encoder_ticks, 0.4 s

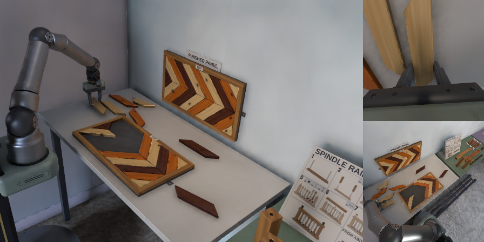R joints -49 43 -26 91 23 51 112, 525 298 24, 0 0 -100, -99 11 0, 43. Torso joints 452. Base. Camera -310 -1264 888, 61 62 -49, 74 -67 6
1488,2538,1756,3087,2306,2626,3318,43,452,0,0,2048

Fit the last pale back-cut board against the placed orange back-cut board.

1508,2430,1751,3215,2260,2595,3205,33,452,0,0,2048
